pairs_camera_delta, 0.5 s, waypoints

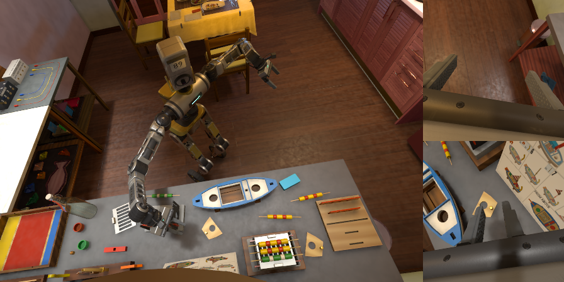R -135 386 937, 74 50 45, -28 84 -46, 28. L 383 -365 1263, 76 49 43, -29 84 -45, 110. Base. Camera 1226, -15 -51 -85

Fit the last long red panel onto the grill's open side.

R: position x=+3 y=+0 z=+0 rotation rx=+0.0 ry=-0.1 rz=+0.1 | L: position x=+1 y=+0 z=+1 rotation rx=+0.0 ry=-0.1 rz=+0.1 | base forward=+130 left=+13 turn_left=+11.8
